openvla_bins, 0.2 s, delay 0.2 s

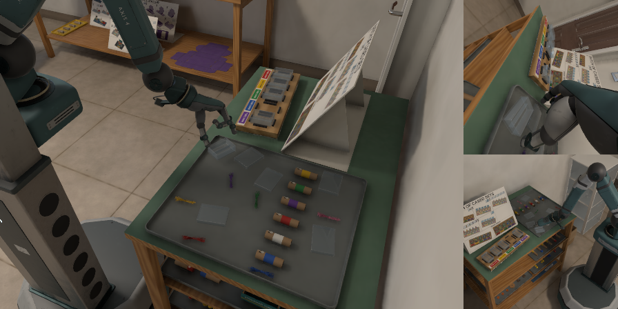R -31 -51 988, 34 91 24, 79 -41 45, 52, tips 15 1 124, 15 93 125, 6 43 74. Base. Camera 694, 0 -73 -68

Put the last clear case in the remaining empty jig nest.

128 139 138 128 128 128 137 128 128 128 128 128 128 128 128 128 128 128 128
